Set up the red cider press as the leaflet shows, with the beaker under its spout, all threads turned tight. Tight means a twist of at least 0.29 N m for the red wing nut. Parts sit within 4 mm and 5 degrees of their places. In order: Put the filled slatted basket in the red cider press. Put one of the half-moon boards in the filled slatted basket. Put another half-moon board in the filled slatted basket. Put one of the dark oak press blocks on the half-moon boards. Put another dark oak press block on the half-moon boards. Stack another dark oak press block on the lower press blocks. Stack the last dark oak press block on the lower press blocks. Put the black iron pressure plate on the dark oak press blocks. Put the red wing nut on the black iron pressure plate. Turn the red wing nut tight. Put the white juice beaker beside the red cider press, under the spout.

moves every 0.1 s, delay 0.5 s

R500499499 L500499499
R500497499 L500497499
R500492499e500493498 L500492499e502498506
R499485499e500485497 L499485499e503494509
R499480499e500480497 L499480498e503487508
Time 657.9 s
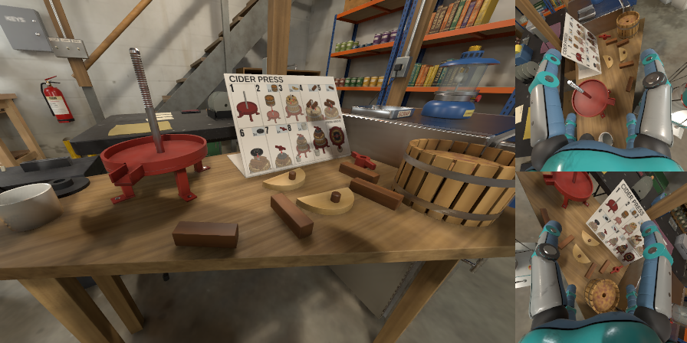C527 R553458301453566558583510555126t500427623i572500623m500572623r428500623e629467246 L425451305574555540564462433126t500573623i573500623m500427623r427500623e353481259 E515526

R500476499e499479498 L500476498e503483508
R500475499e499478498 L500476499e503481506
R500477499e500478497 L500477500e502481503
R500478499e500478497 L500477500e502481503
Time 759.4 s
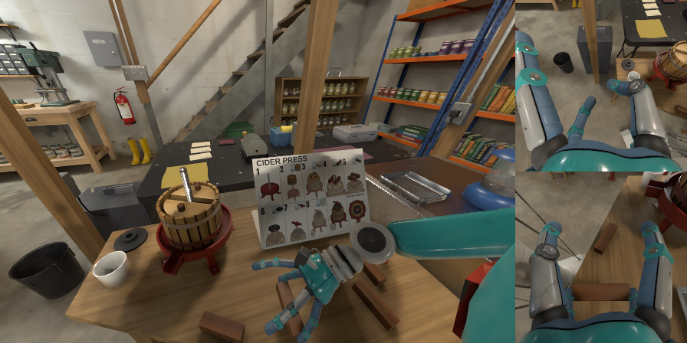C530 R509599291420558481524558578126t500428623i573500623m500579620r422500620e611532283 L363526255478557579557442558027t500520623i596500609m500479623r404500609e416546183 E464530

hold
R495491505500501500500
R488483511500503500500
R481475517500504500500
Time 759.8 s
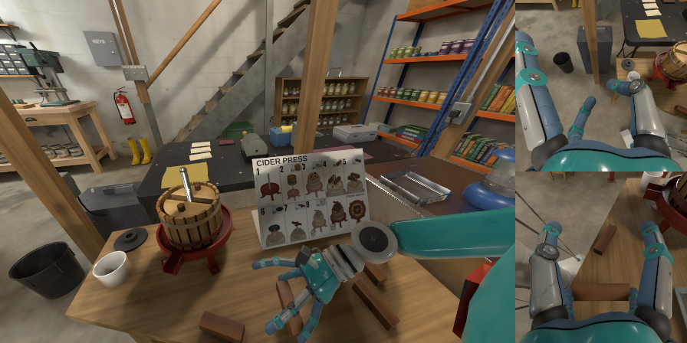C530 R509599291420557482523558578126t500428623i573500623m500579620r422500620e611532282 L363526255478557579557442558027t500520623i596500609m500479623r404500609e416546183 E464530

R476469522500505500500
R473464526500506500500
R471462527500506500500
R470462527500506500500
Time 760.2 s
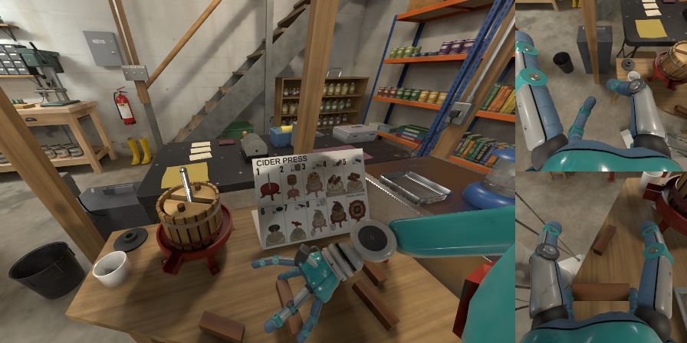C530 R507596293420557483524558578126t500428623i573500623m500579620r422500620e611532284 L363526255478557579557442558027t500520623i596500609m500479623r404500609e416546183 E464530

R470463528500506500500
R470465529500506501500
R469467530500507501500
R467469531500507500500
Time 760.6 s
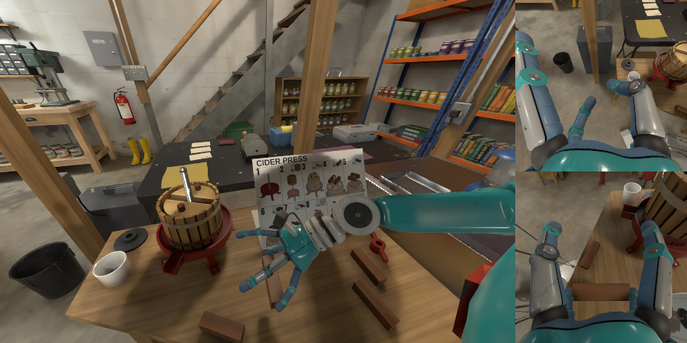C530 R496583303419557489531558576126t500428623i573500623m500579620r422500620e605533290 L363526255478557579557442558027t500520623i596500609m500479623r404500609e416546183 E464530

R466471531500507500500
R465474532499508500500
R465476533500508500500
R466478532500507500500e461492521
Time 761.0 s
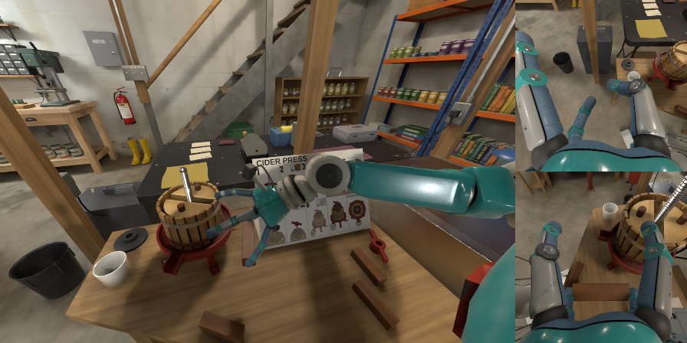C530 R481566318418557498538558572126t500428623i573500623m500579620r422500620e593536297 L363526255478557579557442558027t500520623i596500609m500479623r404500609e416546183 E464530

R469481530500506500500
R475491523500505500500
R483501516500504500500
R492507508
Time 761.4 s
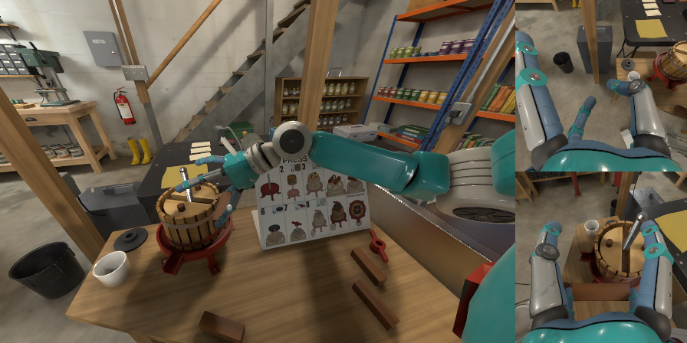C530 R467556331418557506545558568126t500428623i573500623m500579620r422500620e576537305 L363526254478557579557442558027t500520623i596500609m500479623r404500609e416546183 E464530

R499509501
R501506499
hold
hold
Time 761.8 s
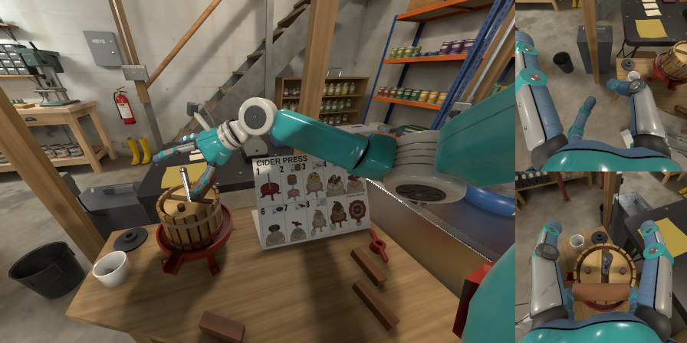C530 R455551343419557513551558564126t500428623i573500623m500579620r422500620e563534311 L363526254478558579557442559027t500520623i596500609m500479623r404500609e416546183 E464530

hold
hold
hold
hold
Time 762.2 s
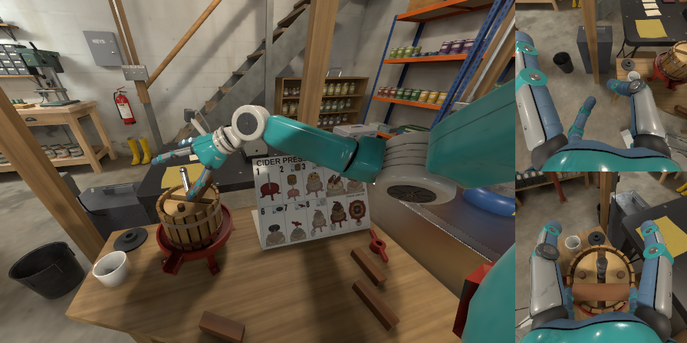C530 R453554345419557514552558563126t500428623i573500623m500579620r422500620e562534310 L363526255478557579557442558027t500520623i596500609m500479623r404500609e416546183 E464530

R497503501
R494508502
R495510501
R498509499
R500508499
R501508500
